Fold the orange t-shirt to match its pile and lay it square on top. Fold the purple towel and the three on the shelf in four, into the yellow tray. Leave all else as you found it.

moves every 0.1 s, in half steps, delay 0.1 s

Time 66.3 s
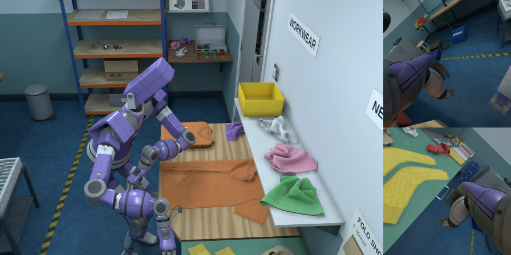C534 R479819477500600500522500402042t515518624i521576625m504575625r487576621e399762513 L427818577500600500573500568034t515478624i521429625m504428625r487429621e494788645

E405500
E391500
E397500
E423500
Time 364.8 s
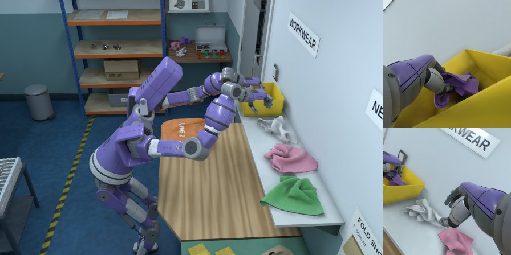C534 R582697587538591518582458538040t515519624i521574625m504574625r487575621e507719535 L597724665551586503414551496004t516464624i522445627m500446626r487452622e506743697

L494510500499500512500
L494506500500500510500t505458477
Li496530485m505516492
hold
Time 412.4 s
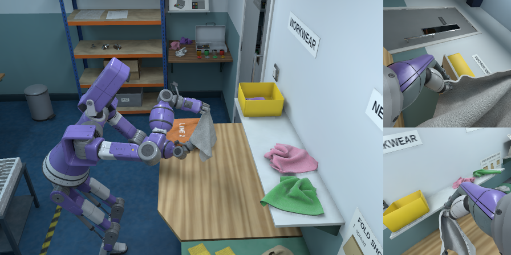C534 R520717619567553553570481431000t513540625i522550626m506553627r487547622e454739551 L528771642577450460467522408000t516462625i521450626m506450625r487453622e419803668

R487518471498488494500e484520445 L482496509520506507500
R487518473498486494500 L481496511522506507500
R487520471498486494500 L481496511522506509500
R487520471498484492500 L480496509522506509500
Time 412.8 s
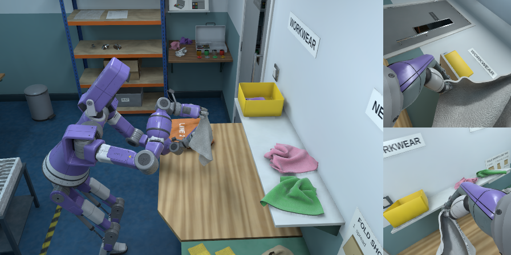C534 R518721614564550559575477438000t513540625i522550626m506553626r487547622e451744540 L525771644578460451462533413000t516462625i521450626m506450625r487453622e414805676

R485524469498484492500 L480496509524506509500e474504543
R485526467498484492500 L478494509526506507500
R487528469498484492500 L478492509526506507500
R487530469498482492500 L478492509526506509500
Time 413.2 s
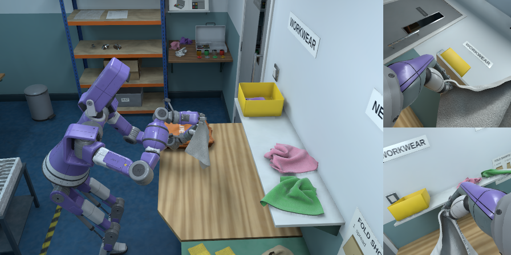C534 R515725608560547565580472447000t513540625i522550626m506553626r487547621e446750529 L521770645578474442456544422000t516462625i521450626m506450625r487453622e408806684

R485532467498482492500 L478492509526506509500
R485532467498482492500 L476492505526506509500
R485534471498482492500 L476490503526506509500
R485538473498482492500e450514450 L476490501528506509500
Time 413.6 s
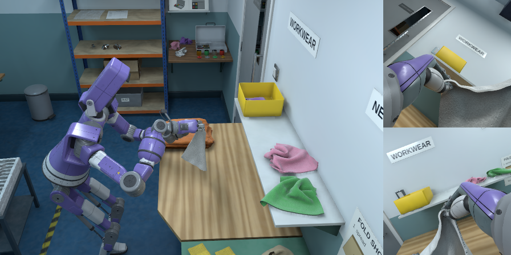C534 R512732602554545571584466458000t513540625i522550626m506553626r487547621e437756518 L516769647576491436450555433000t516462625i521450626m506450625r487453622e402807690

R485538473498484490500e450512452 L478490501528508509500
R485538473498484490500 L478492499528508511500
R485540475498482492500 L478494499526506511500
R487540475498482492500 L478492499526506509500
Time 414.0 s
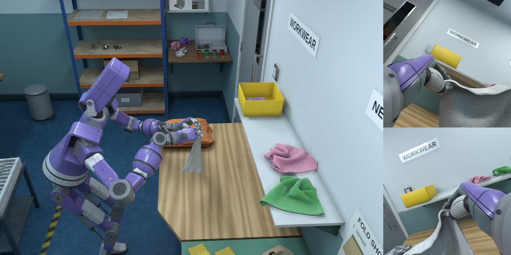C534 R508740597548542577586460469000t513540625i522550626m506553626r487547621e427759508 L511768646573509432443563447000t516462625i521450626m506450625r487453622e403797707

R487542475498484492500 L478494499526506509500
R487542477500484492500 L478494499526506509500
R487540481498484492500 L478494499526506511500
R489540483498484494500 L480494499524506511500
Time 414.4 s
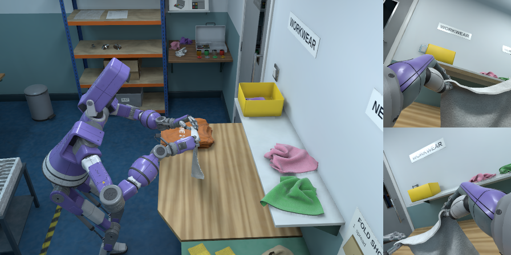C534 R505748592541540582587454479000t513540625i522550626m506553626r487547621e418761502 L506767646569526433437567461000t516462625i521450626m506450625r487453622e404784719

R489540483498484494500 L480494497524506509500
R489538485498486494500 L480496495522506507500
R491536486498488492500 L482494493520506507500
R491534488498488494500 L484496491520506509500e513430523
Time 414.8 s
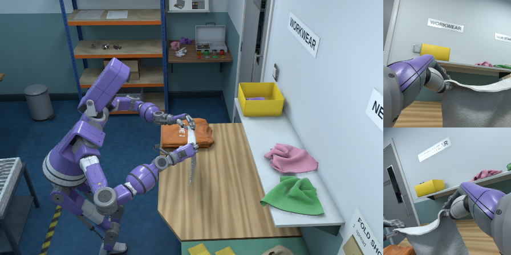C534 R502756589534539586586450490000t513540625i522550626m506553626r487547621e412761499 L502767645565542436431568475000t516462625i521450626m506450625r487453622e405772726

R490532490498488494500 L484496489518506509500e521406521
R490530490500488496500 L484496489518506507500e523394517
R492530492500490496500 L486496491516504507500e520398511
R494526492498490496500 L488498493516504507500e518408503
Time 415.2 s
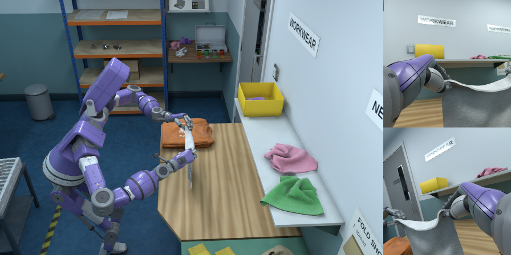C534 R500763586528539588584446497000t513540625i522550626m506553626r487547621e409761498 L498767643560553439427567486000t516462625i521450626m506450625r487453622e408755730

R494524494498492496500 L488498495514502505500e516412497
R494522494498492496500 L490500496512502505500e514424493
R494518496500494496500 L492498496510502504500e512430491
R496510498500496498500 L496500498e506458494
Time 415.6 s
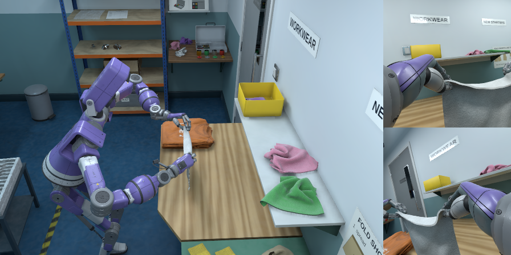C534 R499768585524539589582443503000t513540625i522550626m506553626r487547621e409761497 L496766642557560444425566494000t516462625i521450626m506450625r487453622e412737730

L498498500504500502500
hold
L500500500
hold
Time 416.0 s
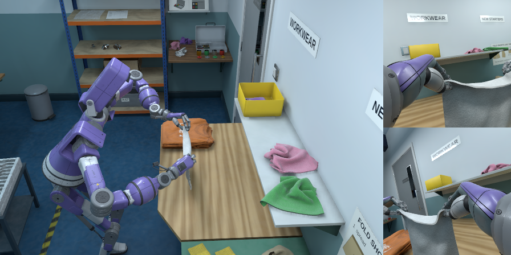C534 R498769585522538590582442504000t513540625i522550626m506553626r487547621e409761497 L495766642556563445424564496000t516462625i521450626m506450625r487453622e413732729

hold
hold
hold
hold
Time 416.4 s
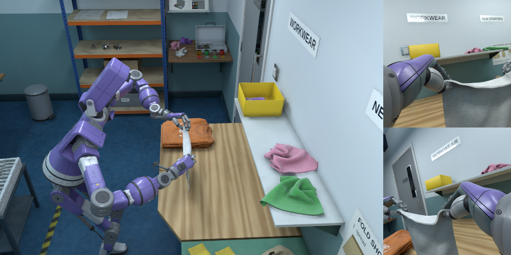C534 R498769585522538590582443504000t513540625i522550626m506553626r487547621e409761497 L495767642556563446424564496000t516462625i521450626m506450625r487453622e413732729

hold
hold
hold
R500506500 L500508502
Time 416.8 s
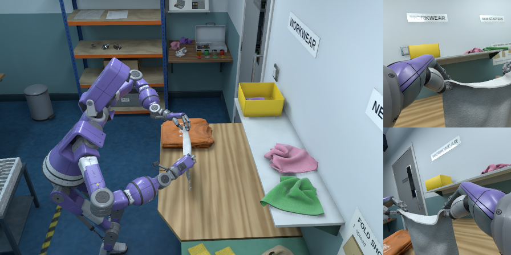C534 R498769585522538590582443504000t513540625i522550626m506553626r487547621e409761497 L495767642556563446424564496000t516462625i521450626m506450625r487453622e413732729

R502514500500502502500 L500516502500500502500
R502520498498502502500 L502522502
R502522498498500502500 L502524502500502504500
R504524498498500504500 L502528502
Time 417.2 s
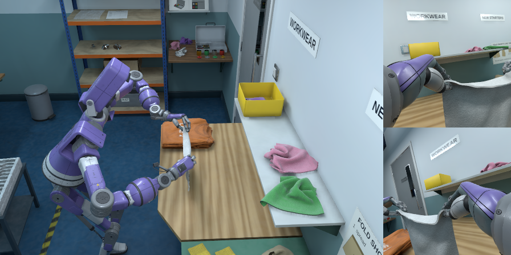C534 R498772585523539589582443504000t513540625i522550626m506553626r487547621e408762498 L495769643555563445423564496000t516462625i521450626m506450625r487453622e413733729

R506526498498502504500 L504528504500500504500
R506528498496502504500 L506532504500500504500
R508530498496502504500 L506532504500500504500
R510530500 L506534502500500506500
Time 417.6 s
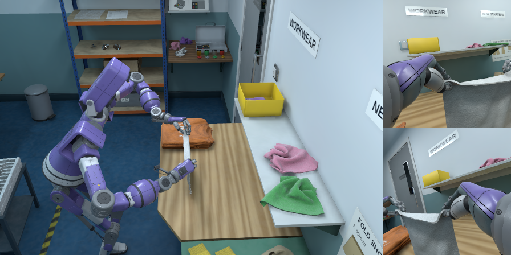C534 R499776584523541588584445504000t513540625i522550626m506553626r487547621e409763498 L496774643553564445421562496000t516462625i521450626m506450625r487453622e414736729

R512532501498502502500 L508534502
R516530501 L512534501
R520530501496502500500 L516536501500500502500
R526532501496502500500 L522536501
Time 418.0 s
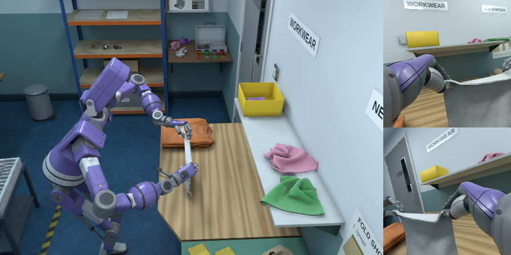C534 R502784584523543587585447504000t513540625i522550626m506553626r487547621e411766500 L497783644551566445420559496000t516462625i521450626m506450625r487453622e416739728

R530532501496502500500 L526534503
R532530501496502500500 L530534503
R534530502496502500500 L534534504
R534530502496504500500 L538534502
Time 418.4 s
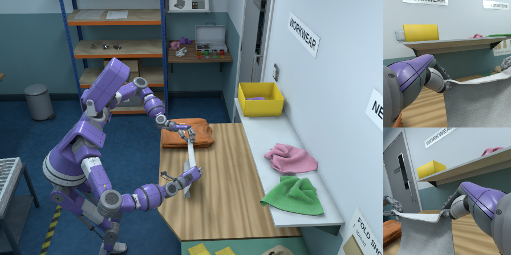C534 R508790585524545586585447505000t513540625i522550626m506553626r487547621e415769504 L503790644551566445419559496000t516462625i521450626m506450625r487453622e419743725

R534530502 L538534502
R532528501496502500500 L536532502
R532528501496502500500 L534532504
R532528501496504500500 L534530502e521516479
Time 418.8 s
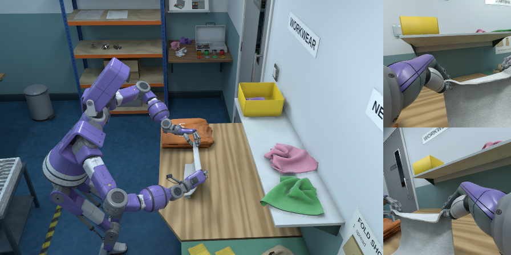C534 R515796585525547585585447504000t513540625i522550626m506553626r487547621e420771508 L510797644550566445419559496000t516462625i521450626m506450625r487453622e423748721

R530528501496504500500 L532530501
R528526501 L530528501
R526526501496502500500 L530528503
R526524501496502500500 L528524503
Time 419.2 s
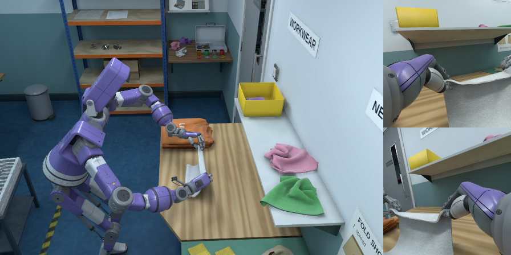C534 R521802585527549583585447504000t513540625i522550626m506553626r487547621e425773513 L517803644550566444419559496000t516462625i521450626m506450625r487453622e427752717

R526522501496502500500 L526524501
R524518501 L524520501
R520518501498502500500 L524520501
R518516501498502500500 L522516503
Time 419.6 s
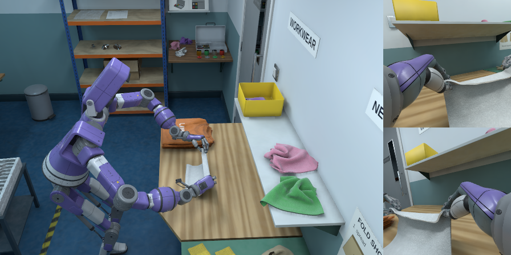C534 R526807585528551582585447504000t513540625i522550626m506553626r487547621e429775518 L523808645550566444419559496000t516462625i521450626m506450625r487453622e430757713

R518514501496502500500 L518516503
R516510501 L516514503502498500500
R512510501498502500500 L512512501
R506506500 L508506500
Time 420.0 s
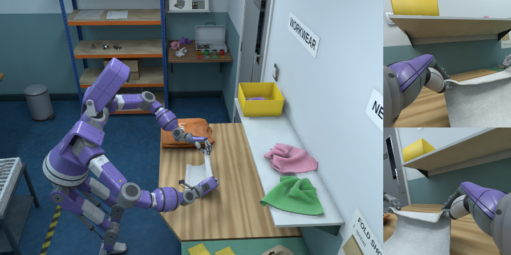C534 R530810586528552581585447505000t513540625i522550626m506553626r487547621e432775522 L526811645551566445419559496000t516462625i521450626m506450625r487453622e431760710

hold
hold
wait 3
L500498500
hold
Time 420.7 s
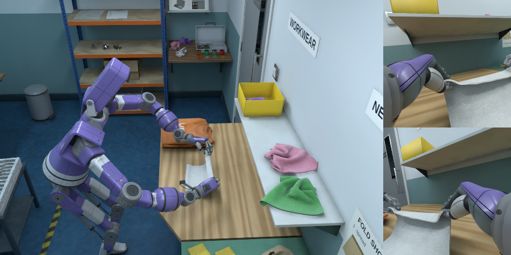C534 R531811586529552580585447504000t513540625i522550626m506553626r487547621e432776523 L528812645551567445419559496000t516462625i521450626m506450625r487453622e432761710

hold
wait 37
B501500500
B508497500
L502500500 B521492501
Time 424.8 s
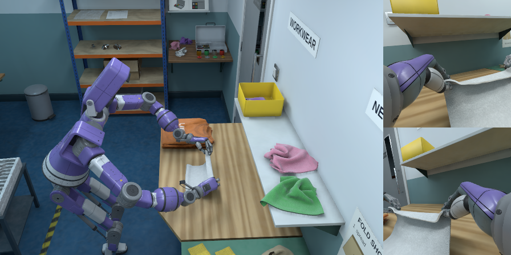C534 R531811586529552580585447504000t513540625i522550626m506553626r487547621e432776523 L528812645551567445419559496000t516462625i521450626m506450625r487453622e432761710

R506504498 B536487503
B547484503
B550482503
R500500500 L500500500 B546484503
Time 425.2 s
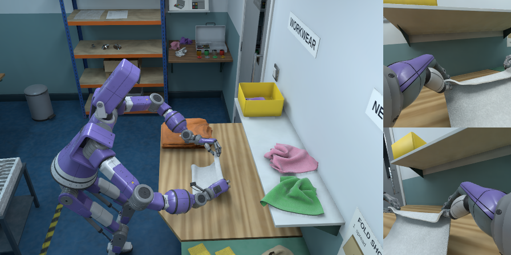C534 R547811582529552580585447504000t513540625i522550626m506553626r487547621e446776520 L544812641551567446419559496000t516462625i521450626m506450625r487453622e444761706

B535487503
B520493501
hold
hold
